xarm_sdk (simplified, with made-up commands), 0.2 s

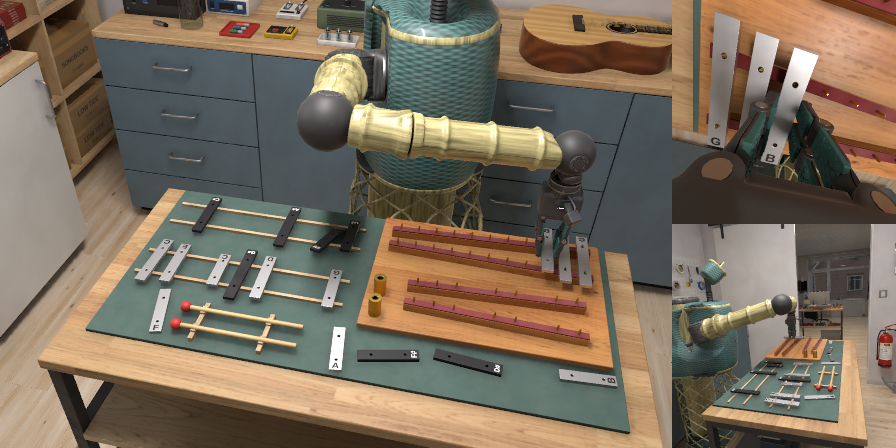R 593 204 86, 0 0 -100, -22 -98 0, 23. Base. Camera 1680 -252 977, -79 0 -61, -1 100 1
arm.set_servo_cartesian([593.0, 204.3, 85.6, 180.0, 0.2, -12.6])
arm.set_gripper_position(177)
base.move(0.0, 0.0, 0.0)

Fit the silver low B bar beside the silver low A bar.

arm.set_servo_cartesian([593.1, 204.2, 77.4, 180.0, 0.2, -12.6])
arm.set_gripper_position(108)
